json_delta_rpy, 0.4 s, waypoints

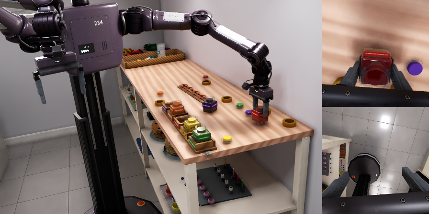R 464 -216 360, 0 0 -100, 0 -100 0, 110. L 462 621 57, -1 0 -100, -99 15 0, 59. Base. Camera 1399 -379 639, -82 43 -36, 50 86 -10

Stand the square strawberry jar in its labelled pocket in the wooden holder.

{"right": {"position": {"x": -0.9, "y": -0.8, "z": 0.2}, "rotation": {"roll": 0.1, "pitch": -0.1, "yaw": 0.0}}, "left": {"position": {"x": -1.3, "y": 0.1, "z": 102.8}, "rotation": {"roll": -0.1, "pitch": 0.0, "yaw": 0.1}, "grip": 0.44}}
